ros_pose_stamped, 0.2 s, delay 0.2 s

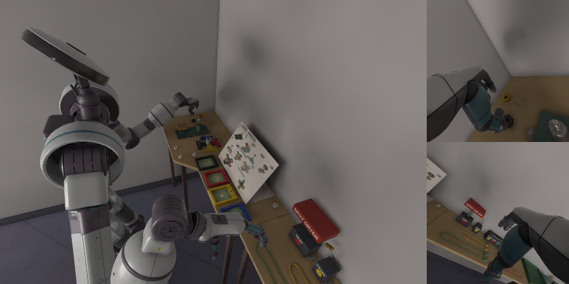R 395 -574 386, 27 -26 -93, 95 -11 30, 119, tips 21 -14 152, 30 130 154, 6 130 155. L 648 663 109, 23 18 -96, -64 -71 -29, 29, tips 24 -24 135, 24 -93 136, 9 -54 93. Base. Camera 200 -827 1019, 30 72 -62, 93 -36 3
right_pose: {position: {x: 0.3954, y: -0.5737, z: 0.3863}, orientation: {x: 0.743, y: 0.642, z: 0.017, w: 0.189}}
right_gripper: {position: 0.1190}
right_thumb: {thumb_x: 0.0213, thumb_y: -0.0136, thumb_z: 0.1519}
right_index: {index_x: 0.0299, index_y: 0.1296, index_z: 0.1536}
right_middle: {middle_x: 0.0057, middle_y: 0.1303, middle_z: 0.1545}
left_pose: {position: {x: 0.6479, y: 0.6627, z: 0.1092}, orientation: {x: -0.921, y: 0.360, z: -0.074, w: 0.128}}
left_gripper: {position: 0.0291}
left_thumb: {thumb_x: 0.0239, thumb_y: -0.0239, thumb_z: 0.1353}
left_index: {index_x: 0.0243, index_y: -0.0925, index_z: 0.1361}
left_middle: {middle_x: 0.0086, middle_y: -0.0542, middle_z: 0.0928}
base: {forward: 0.0000, left: 0.0000, turn_left: 0.000}

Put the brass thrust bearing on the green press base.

right_pose: {position: {x: 0.3956, y: -0.5738, z: 0.3858}, orientation: {x: 0.743, y: 0.642, z: 0.017, w: 0.189}}
right_thumb: {thumb_x: 0.0212, thumb_y: -0.0135, thumb_z: 0.1519}
right_index: {index_x: 0.0300, index_y: 0.1295, index_z: 0.1536}
right_middle: {middle_x: 0.0057, middle_y: 0.1302, middle_z: 0.1545}
left_pose: {position: {x: 0.6993, y: 0.7073, z: 0.0815}, orientation: {x: -0.874, y: 0.483, z: -0.023, w: 0.057}}
left_gripper: {position: 0.0188}
left_thumb: {thumb_x: 0.0244, thumb_y: -0.0321, thumb_z: 0.1348}
left_index: {index_x: 0.0255, index_y: -0.0830, index_z: 0.1340}
left_middle: {middle_x: 0.0087, middle_y: -0.0537, middle_z: 0.0896}
base: {forward: -0.0001, left: 0.0001, turn_left: 0.000}
